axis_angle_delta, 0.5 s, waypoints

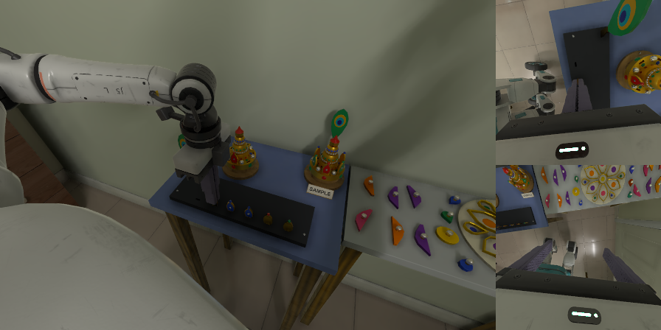R 404 -175 362, 0 0 -100, 0 -100 0, 128. L 344 321 31, 0 1 -100, 96 28 0, 3. Base. Head 38 43. Camera 135 52 437, 58 46 -68, 62 -78 0

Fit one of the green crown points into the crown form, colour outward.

left position: 0.3 0.1 2.0; rotation: -0.57 -0.17 -0.80 0.6; gripper: 0.0
base: -0.1 0.0 0.0
